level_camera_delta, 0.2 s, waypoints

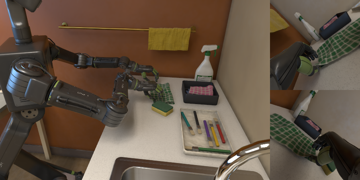R 120 541 965, 49 87 5, 87 -50 8, 23, tips 15 27 124, 21 66 125, 4 66 125, -12 66 121, -28 68 109. L 121 546 1184, 50 86 2, -86 50 6, 23, tips 15 -28 124, 21 -66 125, 4 -66 125, -12 -66 122, -27 -68 109. Base. Camera 1483, 0 46 89, 100 0 0

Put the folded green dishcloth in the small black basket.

R488494501500500500506t500496500i500504500m500504500r500504500l500504500 L489493502500500499506t500504500i500496500m500496500r500496500l500496500 B500500500
